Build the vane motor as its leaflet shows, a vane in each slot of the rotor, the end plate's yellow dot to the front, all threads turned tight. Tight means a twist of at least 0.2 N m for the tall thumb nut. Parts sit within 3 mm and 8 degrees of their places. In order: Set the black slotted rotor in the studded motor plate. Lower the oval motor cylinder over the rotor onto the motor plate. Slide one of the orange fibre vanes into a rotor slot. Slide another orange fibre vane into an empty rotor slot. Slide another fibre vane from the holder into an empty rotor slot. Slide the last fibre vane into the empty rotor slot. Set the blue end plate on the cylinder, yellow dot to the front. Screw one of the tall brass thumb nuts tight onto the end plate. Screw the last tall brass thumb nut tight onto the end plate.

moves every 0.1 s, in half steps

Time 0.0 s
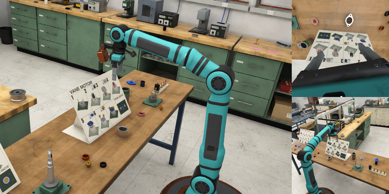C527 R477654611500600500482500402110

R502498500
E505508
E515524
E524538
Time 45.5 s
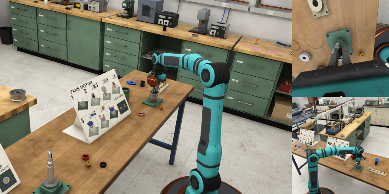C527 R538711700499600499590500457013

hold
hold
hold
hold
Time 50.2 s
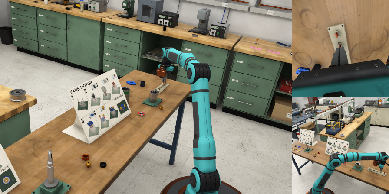C527 R558720766500600500590500456003

R502446499
R500422496
R499414489
R496420478
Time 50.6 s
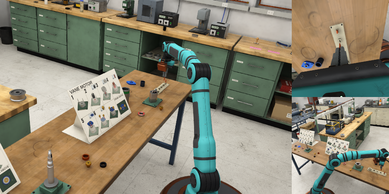C527 R558707765500600500590500456003

R487442451
R477460420
R468474393
R465476381
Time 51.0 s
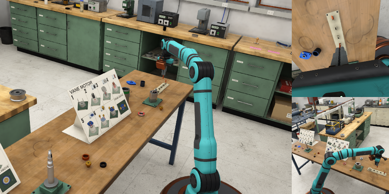C527 R553700751500600500590500456003

R463478373498498501500
R463478373
R462480372
R461480372
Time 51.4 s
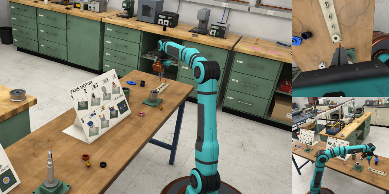C527 R546697728500600500590500457003

R461478372
R462478374
R463478376
R465480379
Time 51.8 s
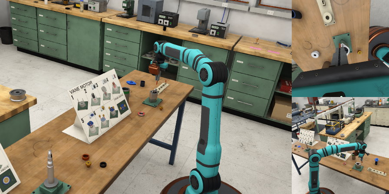C527 R538694705500600500590500457003

R471486397
R478496422
R487520455
R494540478
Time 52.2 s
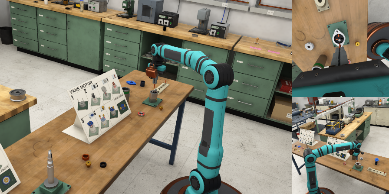C527 R535695692500600500590500457003

R498546492
R501536497
R501520497
hold
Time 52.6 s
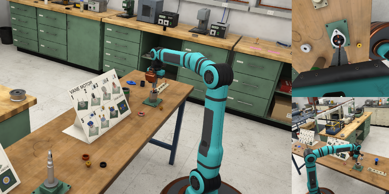C527 R534702692500600499590500457003

hold
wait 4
R504500498500500500509
R504506498
R504514498
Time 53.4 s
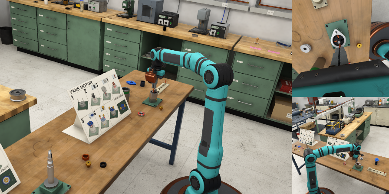C527 R534702692500600499590500457003

R501522497
R501530497
R502534499
R502532499
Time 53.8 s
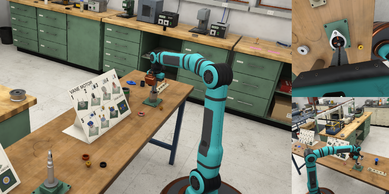C527 R534708692500600499590500457004

R502524499
R501512497502500499509
hold
hold
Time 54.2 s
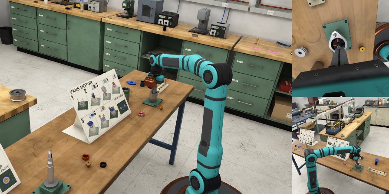C527 R534711692501600500590499457004

hold
R502498499
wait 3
R501496497500500500510
R501496497500500500509
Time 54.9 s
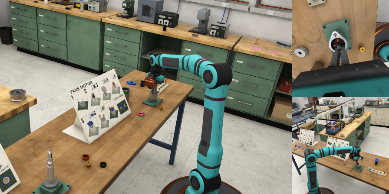C527 R534711692501600500590499457014

hold
hold
hold
hold
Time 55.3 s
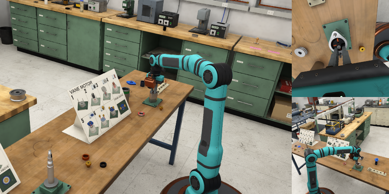C527 R534711692501600500590499457013

hold
R504488498
R504476498
R502452499
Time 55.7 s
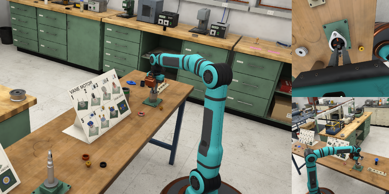C527 R535709692501600500590499457013

R501432502
R508434516
R515452537500500500505
R526480569
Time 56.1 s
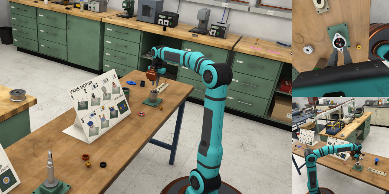C527 R536699696501600500590499457018

R534500595
R541512614
R541514620
R542514622
